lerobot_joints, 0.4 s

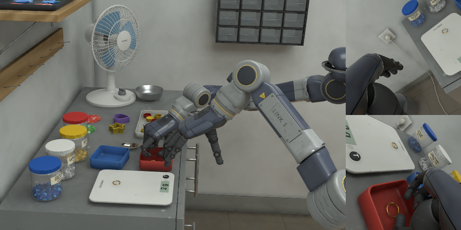R joints 27 71 -70 74 57 -53 1, 661 -63 824, 25 3 -97, 75 63 21, 16, tips 17 25 107, 18 67 108, 6 44 64, -10 42 58, -22 41 52. L joints 49 89 -53 93 66 -98 33, 539 255 989, 0 0 -100, -100 0 0, 96, tips 15 12 123, 21 -106 124, 4 -106 125, -13 -107 122, -28 -104 102. Torso joints 415. Camera 553 1213 1481, 4 -93 -37, -100 -5 2
{"right_j1.pos": 27.3, "right_j2.pos": 71.0, "right_j3.pos": -70.2, "right_j4.pos": 74.0, "right_j5.pos": 57.0, "right_j6.pos": -53.4, "right_j7.pos": 0.8, "right_grip.pos": 17, "right_thumb_x.pos": 17.2, "right_thumb_y.pos": 24.8, "right_thumb_z.pos": 106.6, "right_index_x.pos": 17.5, "right_index_y.pos": 67.1, "right_index_z.pos": 107.7, "right_middle_x.pos": 6.2, "right_middle_y.pos": 44.4, "right_middle_z.pos": 64.4, "right_ring_x.pos": -10.4, "right_ring_y.pos": 41.6, "right_ring_z.pos": 57.5, "right_little_x.pos": -21.8, "right_little_y.pos": 41.3, "right_little_z.pos": 51.8, "left_j1.pos": 49.5, "left_j2.pos": 88.6, "left_j3.pos": -52.7, "left_j4.pos": 93.1, "left_j5.pos": 65.9, "left_j6.pos": -97.8, "left_j7.pos": 33.4, "left_grip.pos": 100, "left_thumb_x.pos": 15.1, "left_thumb_y.pos": 12.0, "left_thumb_z.pos": 123.1, "left_index_x.pos": 21.1, "left_index_y.pos": -105.7, "left_index_z.pos": 124.2, "left_middle_x.pos": 4.0, "left_middle_y.pos": -106.2, "left_middle_z.pos": 125.3, "left_ring_x.pos": -12.5, "left_ring_y.pos": -106.9, "left_ring_z.pos": 121.5, "left_little_x.pos": -28.1, "left_little_y.pos": -104.4, "left_little_z.pos": 102.2, "t1.pos": 414.8}

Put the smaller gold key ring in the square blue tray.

{"right_j1.pos": 20.6, "right_j2.pos": 77.4, "right_j3.pos": -67.2, "right_j4.pos": 68.4, "right_j5.pos": 57.3, "right_j6.pos": -58.1, "right_j7.pos": 12.6, "right_grip.pos": 18, "right_thumb_x.pos": 17.4, "right_thumb_y.pos": 24.6, "right_thumb_z.pos": 106.6, "right_index_x.pos": 17.5, "right_index_y.pos": 69.9, "right_index_z.pos": 107.7, "right_middle_x.pos": 6.2, "right_middle_y.pos": 43.7, "right_middle_z.pos": 72.3, "right_ring_x.pos": -10.4, "right_ring_y.pos": 40.6, "right_ring_z.pos": 63.7, "right_little_x.pos": -20.7, "right_little_y.pos": 39.1, "right_little_z.pos": 58.2, "left_j1.pos": 49.4, "left_j2.pos": 88.6, "left_j3.pos": -52.7, "left_j4.pos": 93.0, "left_j5.pos": 65.9, "left_j6.pos": -97.8, "left_j7.pos": 33.4, "left_grip.pos": 100, "left_thumb_x.pos": 15.1, "left_thumb_y.pos": 12.0, "left_thumb_z.pos": 123.1, "left_index_x.pos": 21.1, "left_index_y.pos": -105.7, "left_index_z.pos": 124.2, "left_middle_x.pos": 4.0, "left_middle_y.pos": -106.2, "left_middle_z.pos": 125.3, "left_ring_x.pos": -12.5, "left_ring_y.pos": -106.9, "left_ring_z.pos": 121.5, "left_little_x.pos": -28.1, "left_little_y.pos": -104.4, "left_little_z.pos": 102.2, "t1.pos": 414.6}
